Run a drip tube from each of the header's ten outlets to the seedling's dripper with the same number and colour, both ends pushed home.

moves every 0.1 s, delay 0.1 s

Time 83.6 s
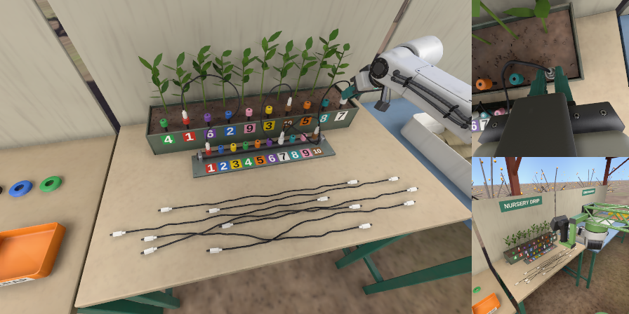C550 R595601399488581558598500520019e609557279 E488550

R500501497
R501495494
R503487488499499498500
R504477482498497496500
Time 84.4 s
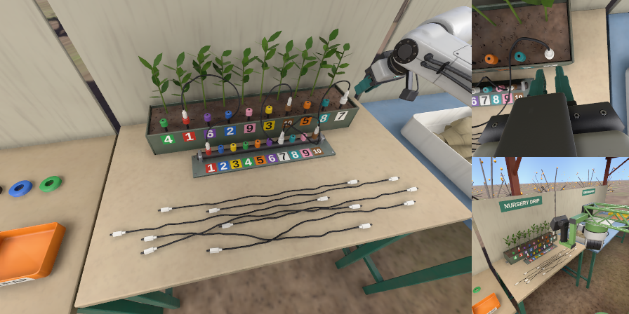C550 R598586383495588548593487533019e619548272 E488550

R501496466490489487500
R501502466490489487500
R500504466490489487500e510487490
R500504467490489487500
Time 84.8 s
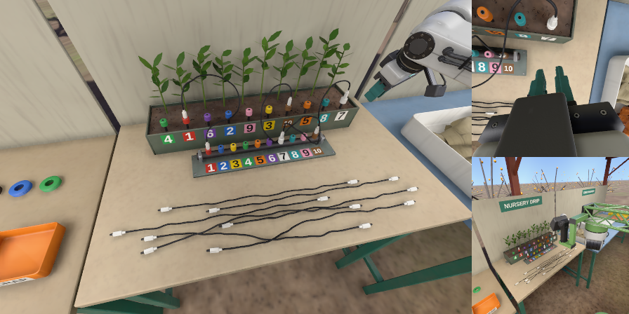C550 R599587369506593536583476550019e624543268 E488550

R501503467490489487500
R500504467490489487500
R500504466491489487500
R500503467491489487500e506486494
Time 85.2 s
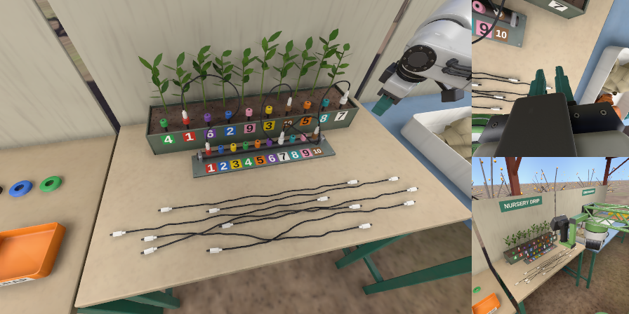C550 R599588356517595526571470564019e627539264 E488550

R501502467490489486500
R501502467490489486500
R499504469490489487500
R497506472490489487500
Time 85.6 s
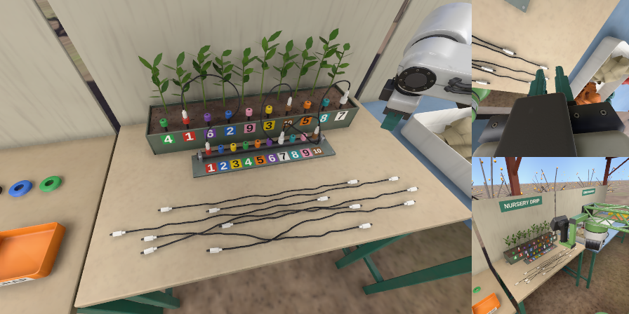C550 R599590341534592516550467580019e629534262 E488550

R492510477490489487500
R487515483491490487500
R482518488491490487500e484489521
R479521490490489487500e476483528
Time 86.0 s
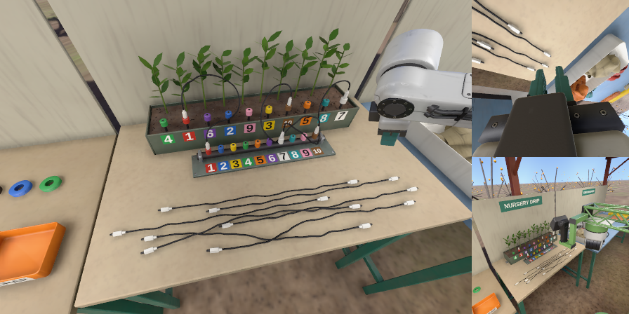C550 R594595335548587511533470589019e625531267 E488550

R478522492490489487500e474489529
R478523493491489487500e470490530
R480524493491489487500e467494530
R481524493491489487500e467502528
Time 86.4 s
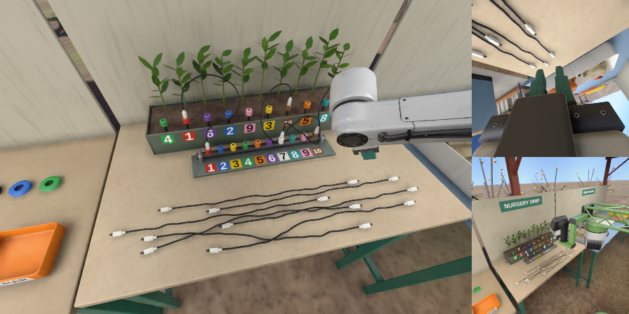C550 R585605332562578509513478597019e613526280 E488550

R483526494491489487500e468513525
R484528495491489487500
R485529496491490487500
R486526497491490488500
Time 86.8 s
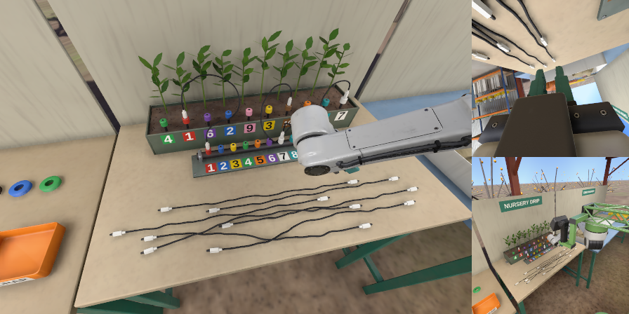C550 R579617330575565510494491599019e599533289 E488550

R488522497493491490500
R491515498495494493500
R495509498497497496500
hold
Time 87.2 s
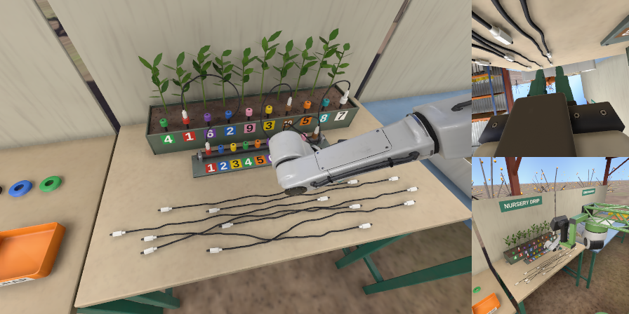C550 R575624329581557512484500599019e591539293 E488550

hold
hold
R507502501500499500500
R515506503
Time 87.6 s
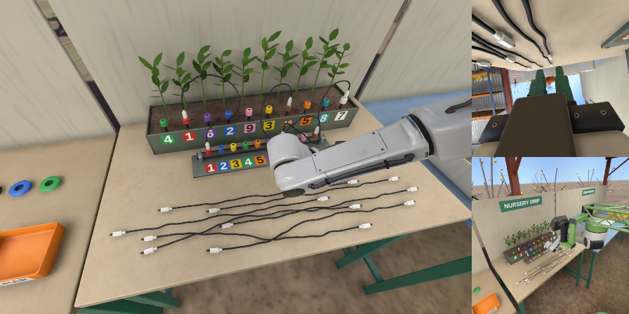C550 R576624329581557513484500599019e591540293 E488550

R524509504500499500500
R528511505
R529512505501499500500
R525512505e509500495
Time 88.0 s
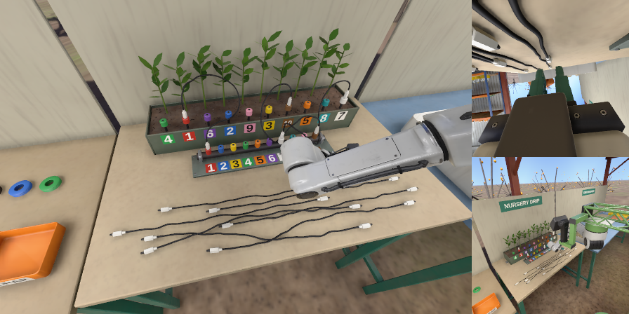C550 R586629331581557514483500599019e597541290 E488550

R518510503500499500500e505500497
R510507503
R503505502
R500502504
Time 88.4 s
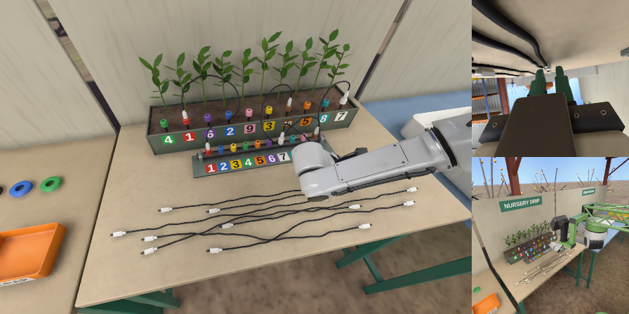C550 R592633332581557515482500598019e598542289 E488550

R498501505
R498502505
R499504503
R500505501
